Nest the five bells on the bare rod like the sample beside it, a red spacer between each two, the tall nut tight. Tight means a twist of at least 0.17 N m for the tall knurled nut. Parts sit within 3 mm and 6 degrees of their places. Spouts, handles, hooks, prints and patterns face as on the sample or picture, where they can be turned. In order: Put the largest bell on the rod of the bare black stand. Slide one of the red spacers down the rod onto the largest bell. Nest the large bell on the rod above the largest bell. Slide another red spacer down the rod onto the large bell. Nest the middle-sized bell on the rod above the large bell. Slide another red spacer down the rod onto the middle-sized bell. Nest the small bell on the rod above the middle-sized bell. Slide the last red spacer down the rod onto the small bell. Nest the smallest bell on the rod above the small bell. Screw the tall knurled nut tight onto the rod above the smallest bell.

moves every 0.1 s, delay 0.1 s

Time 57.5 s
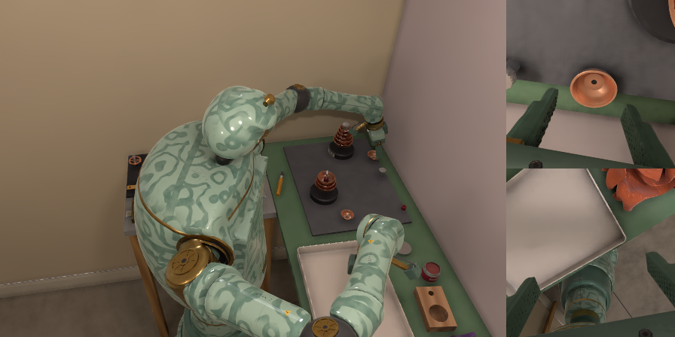C544 R565732382499600500481500402110e530665319 L621783563526597501493500600066e537713549

L500517501
L499518501
L499512501
L499506500
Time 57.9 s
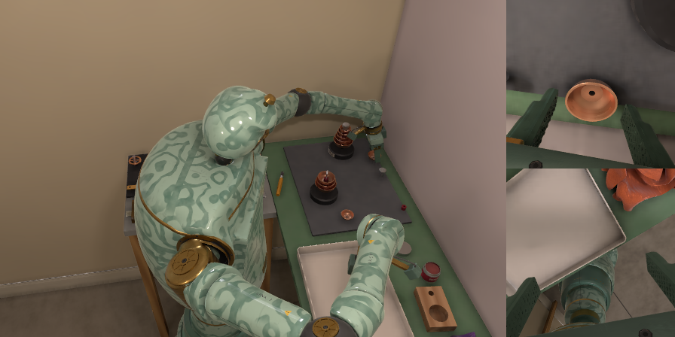C544 R565732382499600500481500402110e530665319 L621790563525597501493500600066e539716548

hold
hold
L500500500500500500479
hold
hold
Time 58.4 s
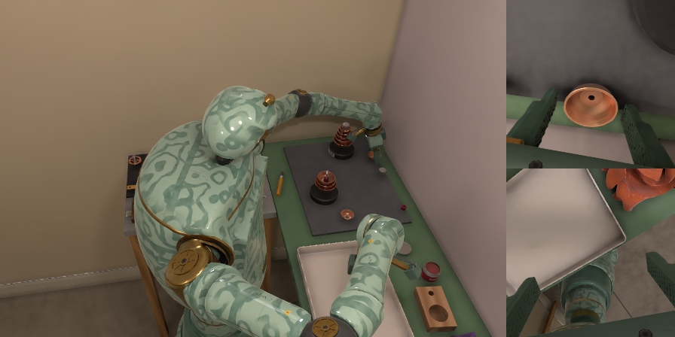C544 R565732382499600500481500402110e530665319 L621790563526597501493500600049e539716547

hold
L499497499
L495488495500502500500
L489478490500506500500
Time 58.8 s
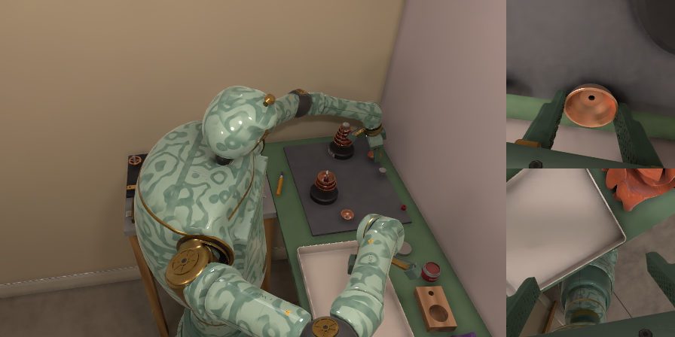C544 R565732382499600500481500402110e530665319 L620787562526597501495500600049e538715549

L479471481500510500500
L469467471499512500500
L463467465499514500500
L461469463499514501500
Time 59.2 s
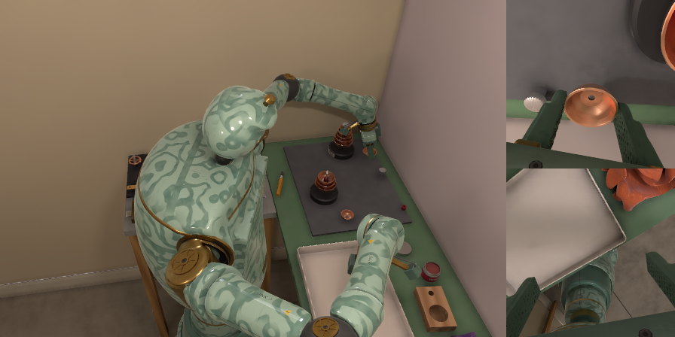C544 R565732382499600500481500402110e530665319 L609776552526596498510500599049e525702558

L461471463499514501500
L461472463499514501500
L460473463499514501500
L459474462499514501500e473472503
